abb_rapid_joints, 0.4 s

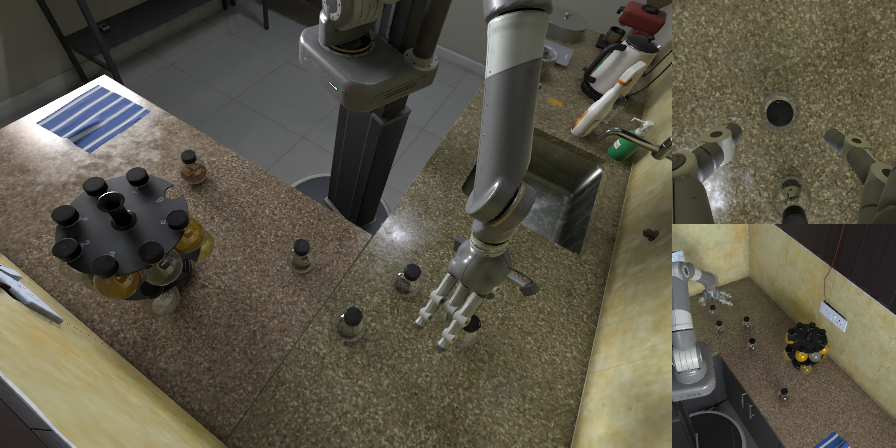R joints -92 49 -24 90 36 35 35, 215 681 152, 1 34 -94, 100 -3 0, 92, tips 0 -59 176, 30 124 157, 0 56 178, -30 124 158. Torso joints 872. Camera 659 682 840, -39 -39 -83, -80 59 10
MoveAbsJ [-92.0,49.4,-23.5,90.1,35.7,34.7,35.3], vmax, fine, tool0;
g_MoveTo 91.9;
Set_thumb [0.0,-58.8,175.6];
Set_index [30.3,124.3,157.2];
Set_middle [0.0,56.4,178.1];
Set_ring [-30.3,124.2,157.5];
Set_torso [871.6];

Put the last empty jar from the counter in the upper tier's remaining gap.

MoveAbsJ [-91.9,50.4,-22.9,88.2,34.8,35.6,34.5], vmax, fine, tool0;
g_MoveTo 92.4;
Set_thumb [0.0,-59.5,175.5];
Set_index [30.3,123.9,157.4];
Set_middle [0.0,57.2,177.7];
Set_ring [-30.3,124.7,157.0];
